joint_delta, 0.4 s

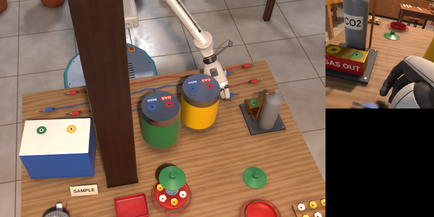R joints -41 56 72 -57 20 98, 711 543 26, 6 41 -91, 99 -14 0, 18, tips 24 39 155, 24 94 157, 9 62 105, -14 57 94, -31 55 85. Torso joints 459. Base. Camera 1889 -34 1563, -59 13 -79, 19 98 1

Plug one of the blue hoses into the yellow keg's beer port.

R491524481462509541501t500500500i500500500m500500501r499500500l500500500
